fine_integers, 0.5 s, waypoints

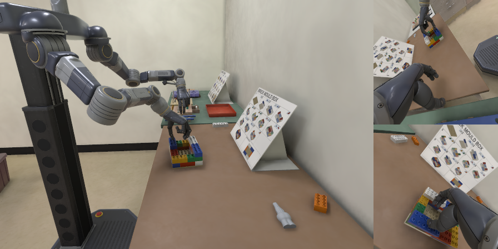R 485 -18 86, 0 0 -100, 99 16 0, 40, tips 17 19 125, 24 73 125, 7 74 125, -10 40 66, -22 39 59. L 482 380 108, 0 0 -100, -23 97 0, 58, tips 15 -10 125, 24 -83 126, 7 -83 125, -10 -40 66, -21 -39 59. Base. Camera 553 -962 465, -3 95 -32, 100 2 -3
48538,-1802,8577,20320,23949,51,3972,1654,1886,12519,2362,7336,12530,653,7379,12511,-996,4016,6568,-2156,3863,5904,48151,38043,10814,3582,-31183,4,5811,1491,-1026,12451,2409,-8326,12554,659,-8349,12509,-973,-4001,6573,-2119,-3860,5900,0,0,0

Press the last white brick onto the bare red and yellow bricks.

58500,-18514,10412,23973,20256,66,5833,1454,986,12419,2362,8336,12530,653,8379,12511,-996,4019,6655,-2092,3878,5828,48254,38022,11037,3584,-31172,13,5841,1502,-1047,12485,2407,-8345,12555,656,-8361,12508,-983,-3981,6614,-2045,-3875,5860,1,-9,0
